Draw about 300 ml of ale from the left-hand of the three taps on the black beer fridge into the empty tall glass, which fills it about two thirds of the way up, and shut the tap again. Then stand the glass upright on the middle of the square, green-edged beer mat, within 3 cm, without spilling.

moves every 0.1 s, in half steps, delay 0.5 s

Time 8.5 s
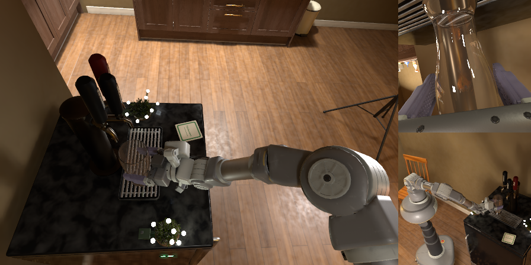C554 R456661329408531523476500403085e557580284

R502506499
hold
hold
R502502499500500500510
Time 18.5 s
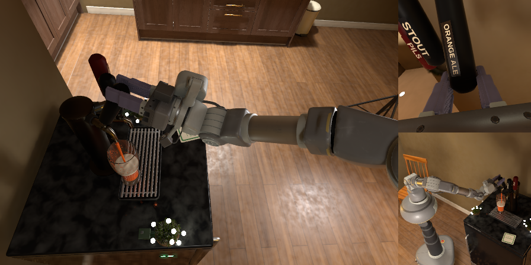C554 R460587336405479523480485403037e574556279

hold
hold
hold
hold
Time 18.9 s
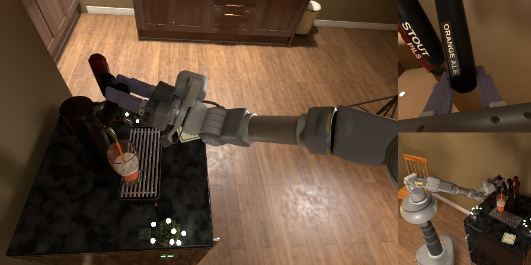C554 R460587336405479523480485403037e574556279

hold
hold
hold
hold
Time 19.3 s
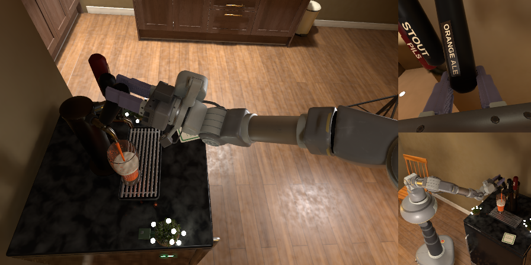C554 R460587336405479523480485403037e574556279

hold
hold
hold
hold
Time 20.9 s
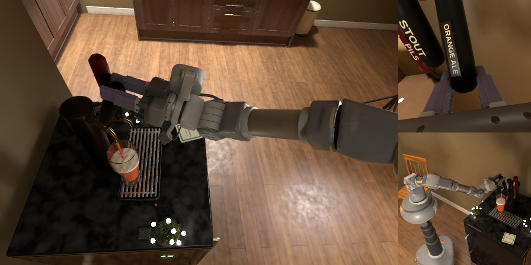C554 R455586335403494522479488403037e570549276

R464506497506502472500
hold
R493502499503502497500
hold
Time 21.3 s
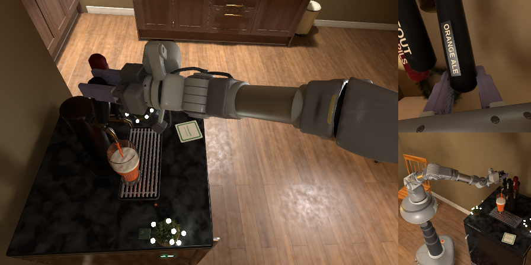C554 R447585335405521521477496403037e559539269

hold
hold
hold
hold
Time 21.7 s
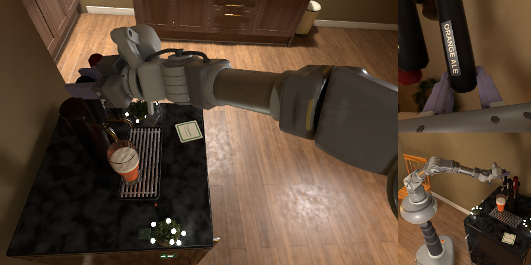C554 R443586335408532522477500403037e552536265

hold
hold
hold
hold
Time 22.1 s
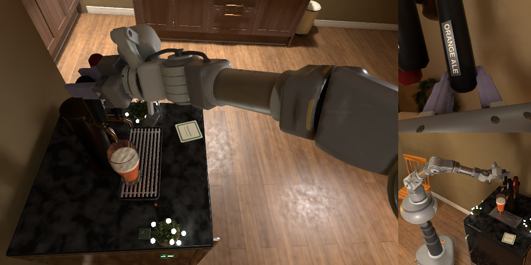C554 R443586335408532522477500403037e552536265

hold
hold
hold
hold
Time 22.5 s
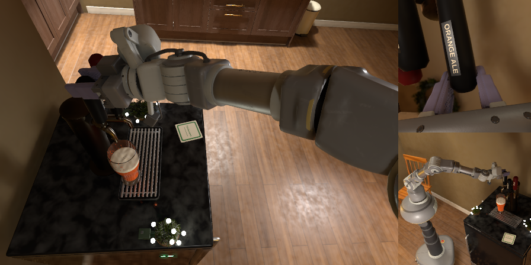C554 R443586335408532522477500403037e552536265

hold
hold
hold
hold
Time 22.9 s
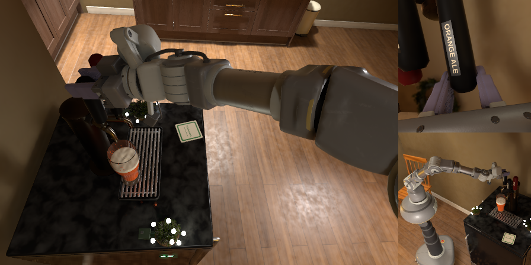C554 R443586335408532522477500403037e552536265

hold
hold
hold
hold
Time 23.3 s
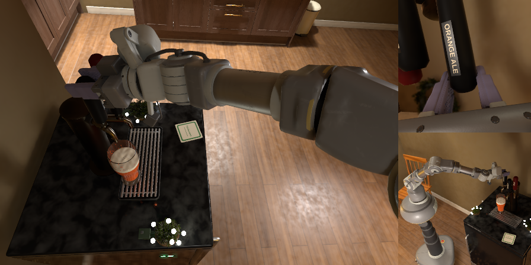C554 R443586335408532522476500403037e552536265

hold
hold
hold
hold
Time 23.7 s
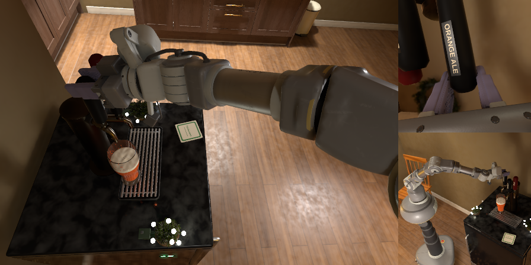C554 R443586335408532522476500403037e552536265

hold
hold
hold
hold
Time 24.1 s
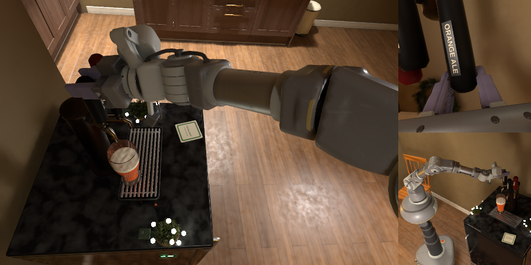C554 R443586335408532522476500403037e552536265

hold
hold
hold
hold
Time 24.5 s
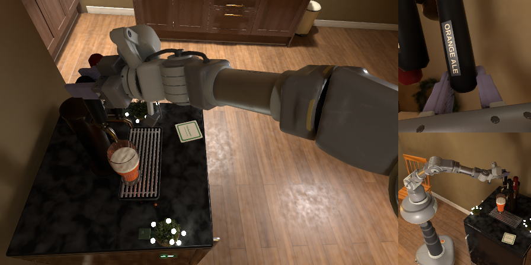C554 R443586335408532523476500403037e552536265

hold
R493502499500500500540
R493502499500500500540
R493502499500500500540
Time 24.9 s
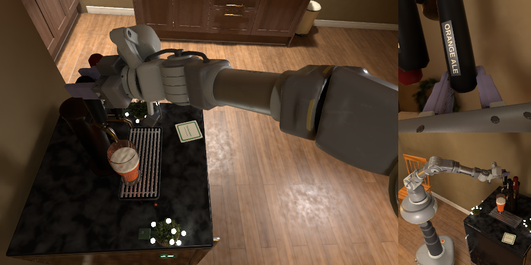C554 R443586335408532523476500403037e552536265

R496500500502500499540
R503498501502500499525
hold
hold
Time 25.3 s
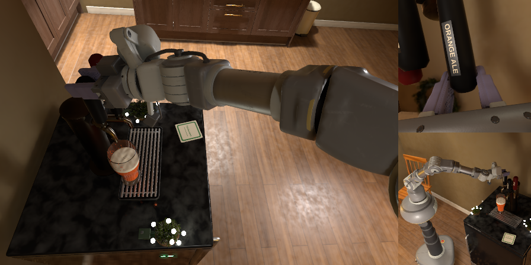C554 R443586335408532522476500403047e551536265

hold
hold
R516498496
R539498490
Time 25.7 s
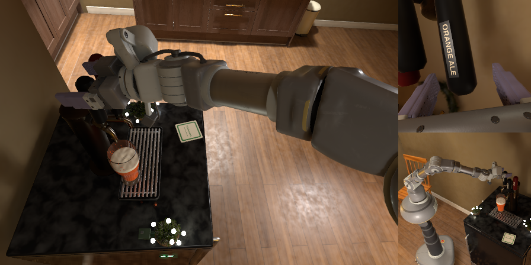C554 R442586335408533523476501403094e551536265

R571502484497500499500
R597506477e572464485
R600528474e576474490
R591560475498498496500e568492502
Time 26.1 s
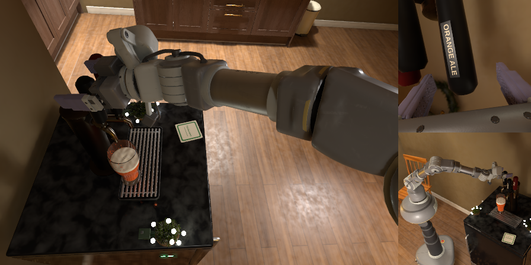C554 R443586335408533523476501403094e552535265

R569594478498498494500e550518521
R547618483498498494500
R533630484498500494500
R527632487498500494500
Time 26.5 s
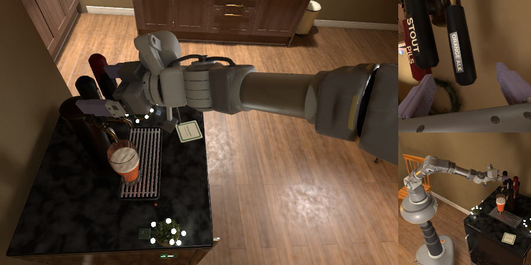C554 R457588331409533523476500403094e563530263

R527632487498500494500
R527630487500500494500e514574544
R523632488
R519630488498500496500
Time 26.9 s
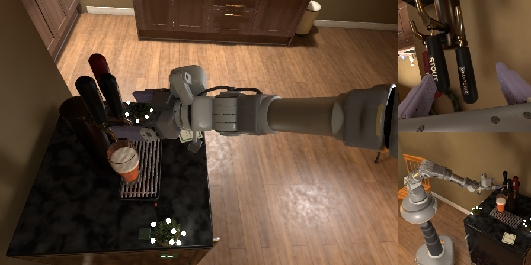C554 R467603328409536522476500403094e569533266

R508628492
R497622497
R487610501500500500500
R486590502
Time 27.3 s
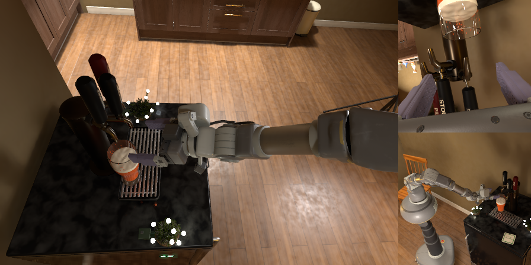C554 R472630326411539522476500403094e573548276

R488562503
R494530502
R498508501
hold
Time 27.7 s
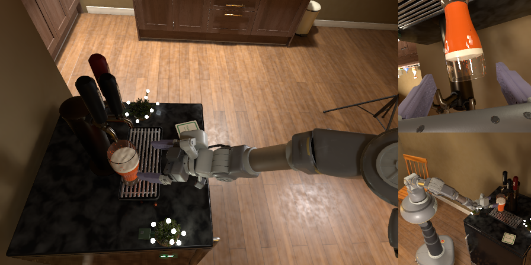C554 R472652325411539522476500403094e570565282

hold
R500498500501500502500
hold
hold
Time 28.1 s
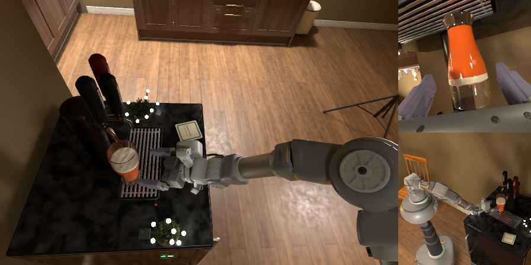C554 R470660326411539522476500403094e568572284

hold
hold
hold
hold
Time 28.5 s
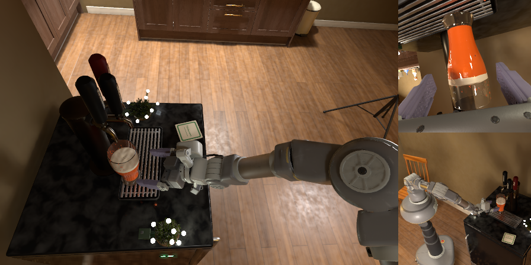C554 R470660326410539522476500403094e568572284

hold
hold
hold
hold
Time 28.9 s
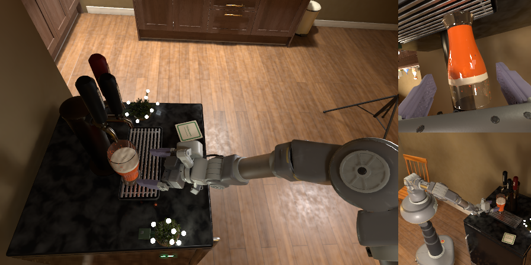C554 R470660326410539522476500403094e568572284

hold
hold
hold
hold
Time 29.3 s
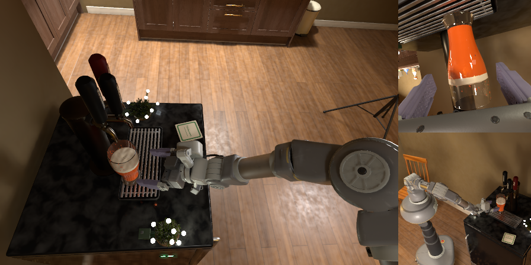C554 R470660326410539522476500403094e568572284

hold
hold
hold
hold
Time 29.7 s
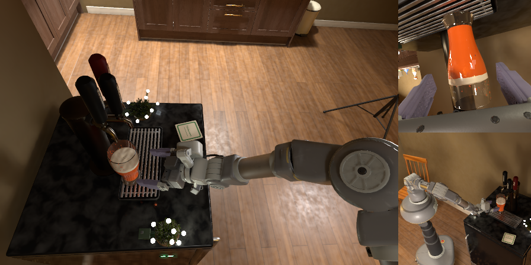C554 R470660326410539522476500403094e568572284

hold
hold
hold
hold
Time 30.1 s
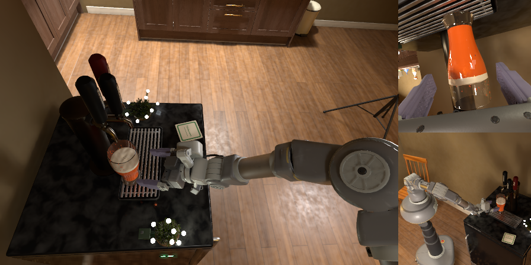C554 R470660326410539522476500403094e568572284

hold
hold
hold
hold
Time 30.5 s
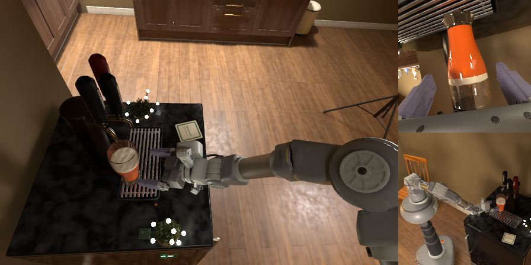C554 R470660326410539522476500403094e568572284

hold
hold
hold
hold
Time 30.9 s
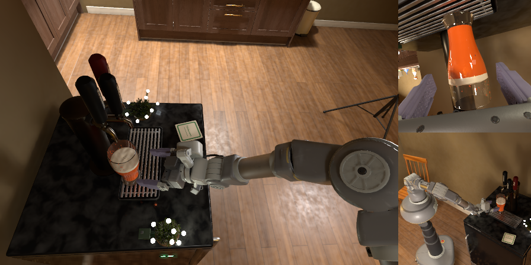C554 R470660326410539522476500403094e568572284

hold
hold
hold
hold
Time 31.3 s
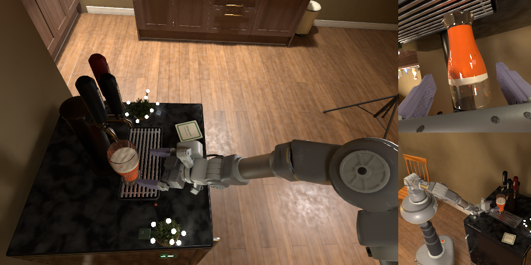C554 R470660326410539522476500403094e568572284

hold
hold
hold
hold
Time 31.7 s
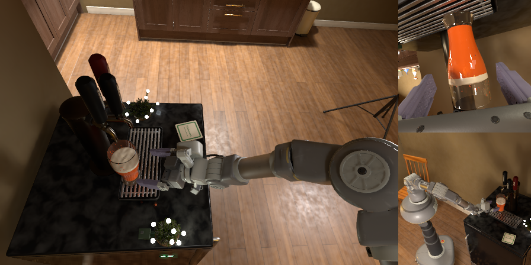C554 R470660326410539522476500403094e568572284

hold
hold
hold
hold
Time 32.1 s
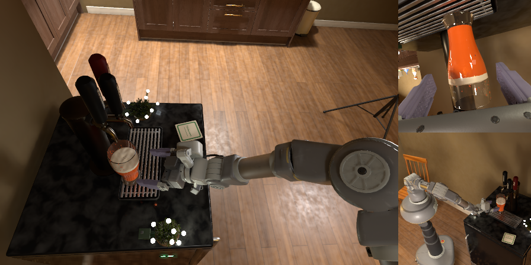C554 R470660326410539522476500403094e568572284

hold
hold
hold
hold
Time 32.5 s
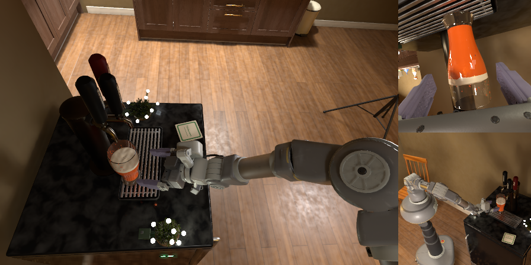C554 R470660326410539522476500403094e568572284

R484504502501500502500
R466510506502500504500
R446514511502500506500e467542505
R437516515501500508500e460550503
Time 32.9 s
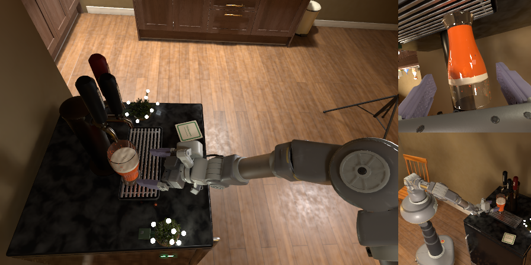C554 R470660326410539522476500403094e568572284

R435516516501500508500e458556502
R436518513501500508500
R444516512502500506500
R454512510502502506500
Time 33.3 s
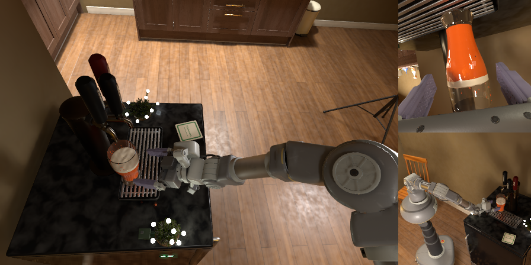C554 R465662327410537522477500403094e565576284

R473506507
hold
hold
hold
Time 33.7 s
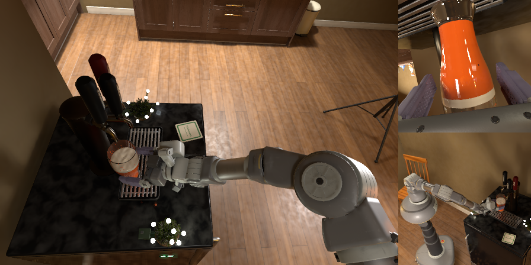C554 R454665329408532522477500403094e557585284

hold
hold
hold
hold
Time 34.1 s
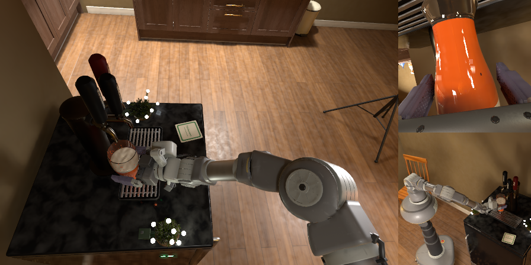C554 R450666330408531523476500403094e555588284

hold
hold
hold
R500500500500500500474
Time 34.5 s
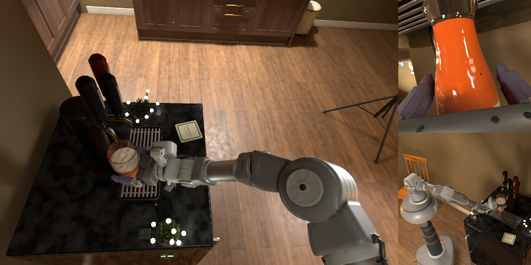C554 R450666330408531523476500403094e555588284

hold
hold
hold
hold
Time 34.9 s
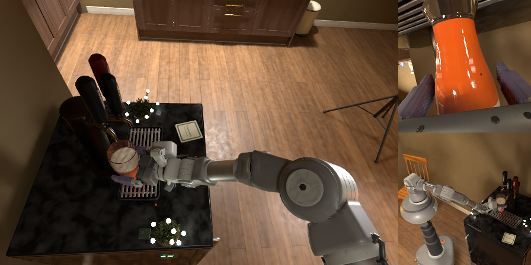C554 R451666330408531523476500403094e555588284

hold
hold
hold
R500492500
